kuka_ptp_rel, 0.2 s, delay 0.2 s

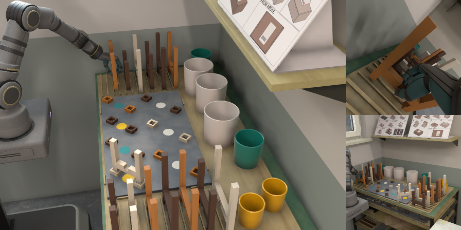R joints -46 30 4 104 -68 36 104, 448 323 75, 10 0 -99, 99 -1 10, 11, tips 13 28 105, 20 52 105, 6 52 105. Torso joints 509. Base. Camera 410 -1181 929, 16 79 -59, 98 -20 -1

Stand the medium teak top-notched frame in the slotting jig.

PTP_REL {A1 4.34, A2 -5.10, A3 2.10, A4 -1.61, A5 7.20, A6 0.44, A7 -12.61}
GRIP(0.0)
SET_index({index_x 0.1, index_y 1.1, index_z 0.2})
